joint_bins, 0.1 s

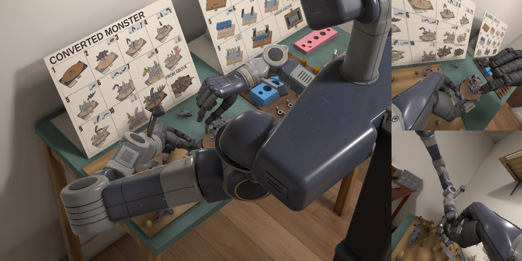R joints 47 16 -56 95 87 -74 -68, 418 4 170, 6 66 -75, 17 73 66, 7, tips 15 31 125, 15 63 126, 6 43 74, -10 40 66, -21 39 60. L joints 53 75 -121 91 137 -22 4, 430 48 104, -40 -75 -52, -91 28 30, 19, tips 15 -22 124, 15 -70 126, 7 -44 70, -10 -40 62, -22 -39 56. Torso joints 648. Base. Camera -402 787 1345, 50 -46 -73, -66 -75 1

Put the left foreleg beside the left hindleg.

128 126 126 136 112 131 154 18 128 128 128 128 128 128 128 128 128 128 128 128 128 128 128 128 128 128 128 128 128 128 12 128 128 128 128 128 128 128 128 128 128 128 128 128 128 128 128 128 128 128
